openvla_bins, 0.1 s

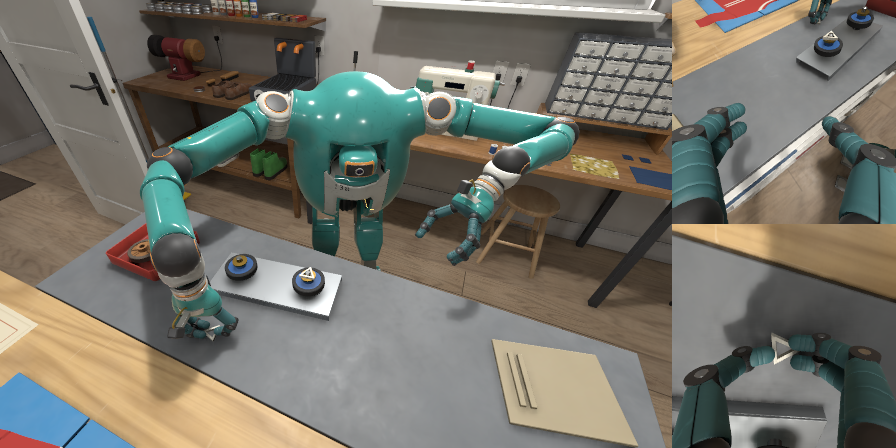R -264 230 676, -1 76 65, -100 -7 7, 14, tips 0 -18 130, 12 13 131, -12 14 131. L 224 44 704, -66 75 5, -48 -47 75, 85, tips 0 52 146, 12 -50 147, -12 -51 147. Base. Camera 617, 1 -77 -64

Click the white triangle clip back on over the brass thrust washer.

128 128 128 128 128 128 0 128 131 127 128 128 128 128 125 128 128 128 128 128 128 128 174 128 128 128 128 128 128 128 128 128 128 128 128
